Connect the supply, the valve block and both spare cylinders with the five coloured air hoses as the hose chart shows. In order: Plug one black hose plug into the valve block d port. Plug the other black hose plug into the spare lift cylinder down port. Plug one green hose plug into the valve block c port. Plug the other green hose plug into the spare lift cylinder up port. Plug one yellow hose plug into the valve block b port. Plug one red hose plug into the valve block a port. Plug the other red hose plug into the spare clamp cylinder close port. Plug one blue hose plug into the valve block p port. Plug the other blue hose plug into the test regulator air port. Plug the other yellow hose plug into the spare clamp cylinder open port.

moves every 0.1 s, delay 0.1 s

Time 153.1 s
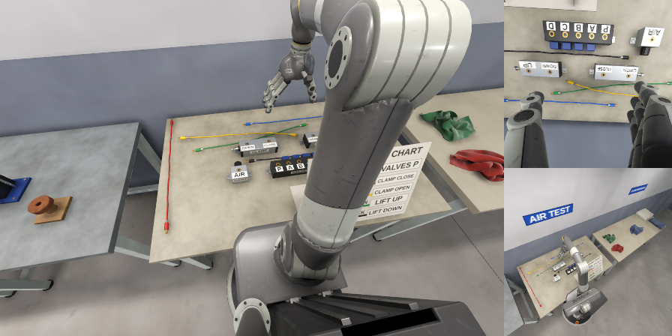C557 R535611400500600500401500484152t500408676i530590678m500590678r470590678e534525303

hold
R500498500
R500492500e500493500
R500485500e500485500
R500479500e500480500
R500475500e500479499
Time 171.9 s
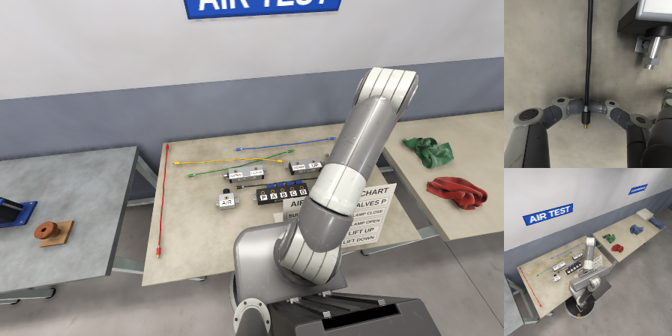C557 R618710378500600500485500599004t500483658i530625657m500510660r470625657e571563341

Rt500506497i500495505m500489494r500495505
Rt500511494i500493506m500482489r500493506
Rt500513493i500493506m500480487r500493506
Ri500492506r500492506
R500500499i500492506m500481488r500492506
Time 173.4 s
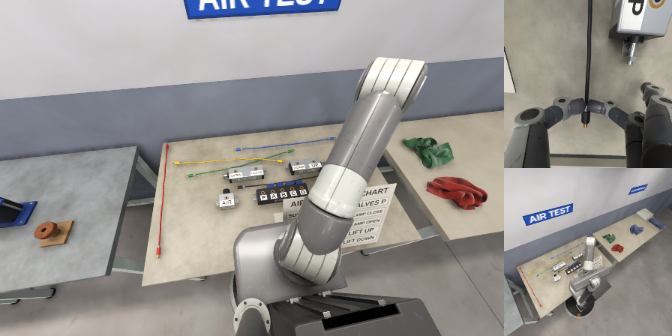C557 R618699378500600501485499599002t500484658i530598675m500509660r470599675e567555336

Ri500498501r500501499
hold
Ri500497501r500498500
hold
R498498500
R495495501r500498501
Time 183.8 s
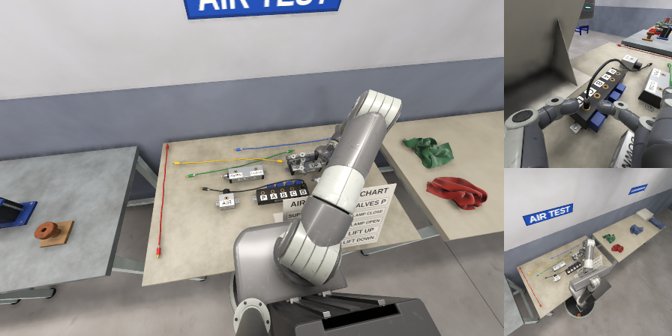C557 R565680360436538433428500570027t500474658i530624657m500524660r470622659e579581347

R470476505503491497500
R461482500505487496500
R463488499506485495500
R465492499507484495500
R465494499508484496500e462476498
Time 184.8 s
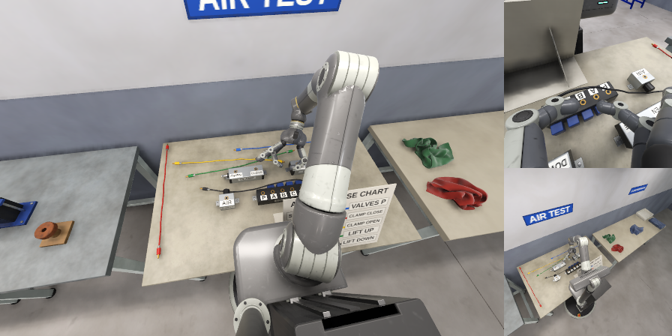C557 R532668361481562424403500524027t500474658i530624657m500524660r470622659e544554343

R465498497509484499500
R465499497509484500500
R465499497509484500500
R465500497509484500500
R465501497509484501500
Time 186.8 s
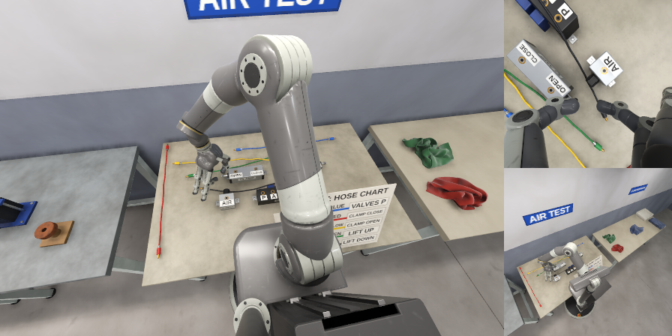C557 R459680356518598488446500416027t500474658i530624657m500524660r470622659e506543328

R474519498505485509500
R477522498504484509500
R480525498503484509500
R485525498502487508500
R491524499502490506500
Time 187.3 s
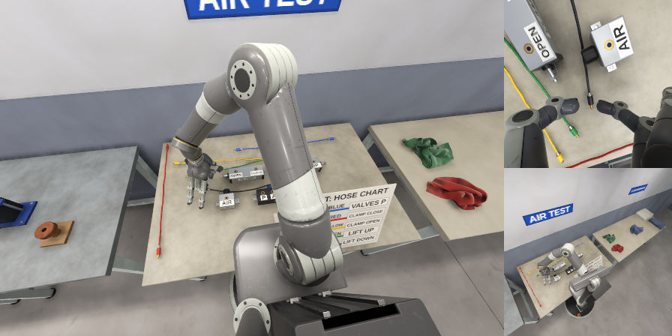C557 R445692354505600498472500404027t500474658i530624657m500524660r470622659e502549332

R496520500501494504500
R498515500
R500508500
R500503500
hold
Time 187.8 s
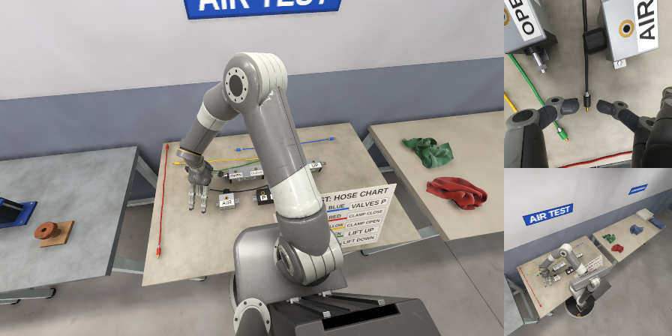C557 R443700354501600500480500402027t500474658i530624657m500524660r470622659e500552335

hold
hold
R501506500500498501500
R502512500501497501500
R502517500501496500500
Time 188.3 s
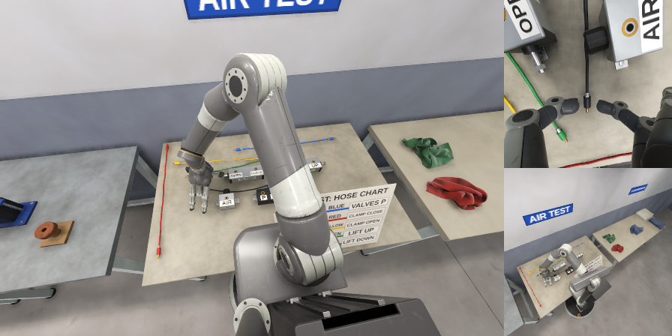C557 R443703354500600500482500402027t500474658i530624657m500524660r470622659e499554336

R501519499500496500500
R501517499
R501513500500499500500
R500508500
R500506500
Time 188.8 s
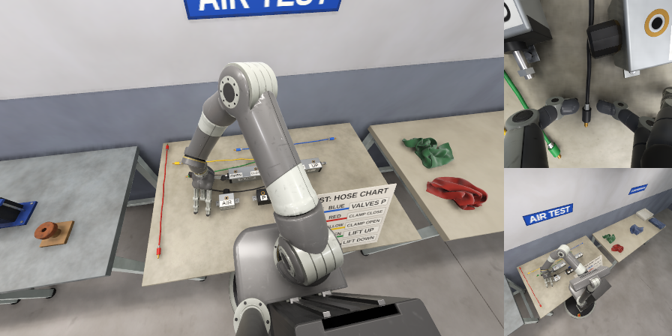C557 R444711354500600500486500401027t500474658i530624657m500524660r470622659e496559339

hold
R500503500r500499501
Rr500498501
Rm500501501r500499501
Rt500503501m500497501r500504496
Rt500504501m500496501r500504496
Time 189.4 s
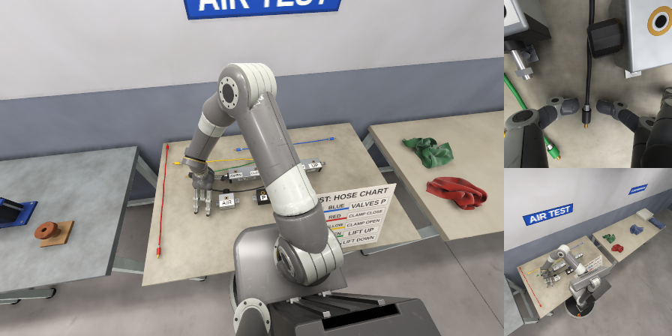C557 R444711354500600500486500401026t500474657i530624657m500523659r470621660e495559339

hold
Rt500504501m500496501
Rm500496501
Rt500503501m500496501
Rt500503500m500496500
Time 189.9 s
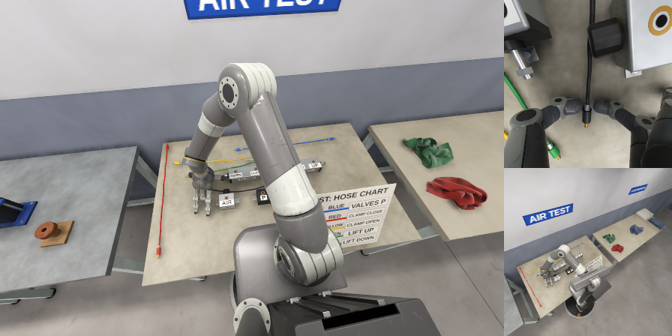C557 R444711355500600500486500401015t500479658i530624657m500517660r470621660e495559339

Rt500503500m500495500
Rt500503500
Rt500503501m500496501
Rt500503501m500496501
Rt500500501m500499501
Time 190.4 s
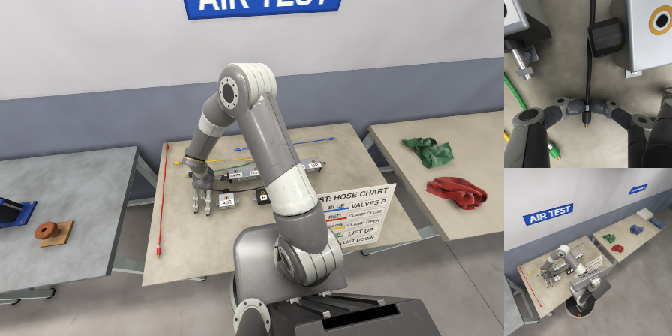C557 R444711355500600500486500401006t500483657i530624657m500512660r470621660e495559339

Rt500503498i500498502m500494497r500502498
Rt500507495i500493506m500487492r500499501
Rt500512493m500480488r500495504
Ri500492506r500492507
Ri500492506r500490508
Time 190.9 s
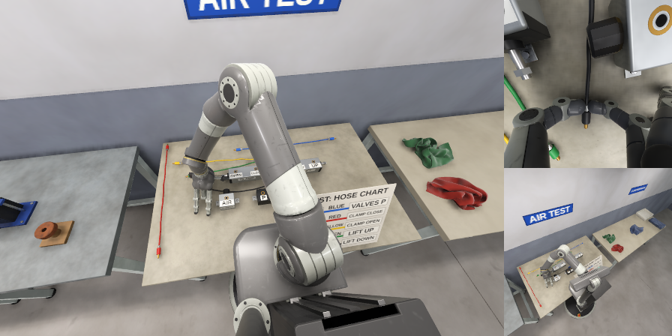C557 R444711354499600499486499401002t500484656i530620661m500509658r470619662e496559340

R500500501t500512494i500492506r500490507
R500498502i500492506r500490507
R501494502i500492506m500482489r500491507
R501491501t500512494i500492505r500492505
R500486500t500511494i500492505m500483490r500492505
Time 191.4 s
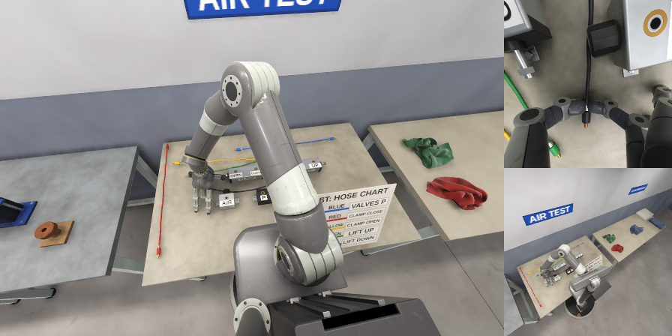C557 R444709354500600499486499401001t500485657i530611668m500509659r470610669e497558339

R500481500t500508497i500492505m500488494r500493504
R500480500t500506498i500492505m500491496r500492505
R501483500i500492505r500493504
R500489500i500493503
R500495500i500496502r500499500
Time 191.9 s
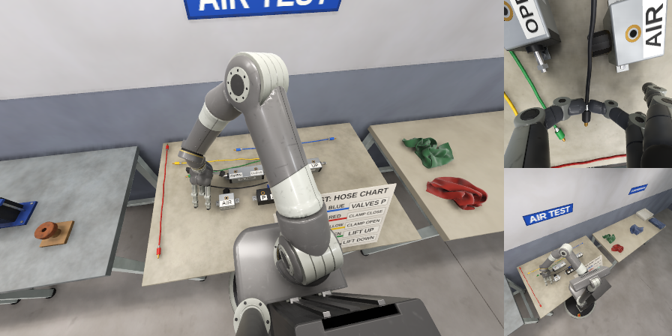C557 R444700354500600500486500401002t500484658i530599675m500510660r470600675e501552335

R500498500i500497501r500499500
Ri500497501r500499500
Rr500497501
hold
Rr500497501
